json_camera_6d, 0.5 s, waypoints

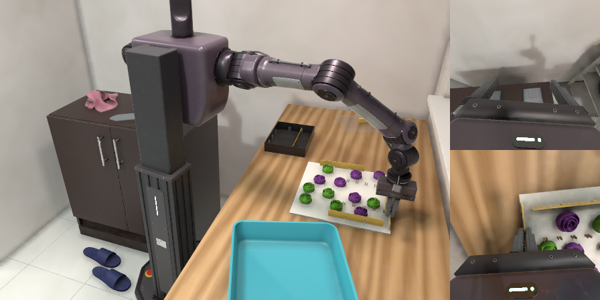R 538 203 1221, 3 88 48, -93 -16 33, 5. L -163 -398 1932, 24 23 94, 88 35 -31, 110. Base. Camera 809, -2 -88 -48
{"right": {"position": [0.538, 0.203, 1.221], "rotation": [-0.366, 0.456, -0.811, -0.930, -0.155, 0.332], "gripper": 0.005}, "left": {"position": [-0.163, -0.398, 1.932], "rotation": [0.402, -0.908, 0.118, 0.884, 0.352, -0.307], "gripper": 0.110}, "base": [0.000, 0.000, 0.000]}

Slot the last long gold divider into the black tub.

{"right": {"position": [0.537, 0.185, 1.212], "rotation": [-0.366, 0.456, -0.811, -0.930, -0.155, 0.332], "gripper": 0.000}, "left": {"position": [-0.163, -0.398, 1.932], "rotation": [0.402, -0.908, 0.118, 0.884, 0.352, -0.307], "gripper": 0.110}, "base": [0.000, 0.000, 0.000]}
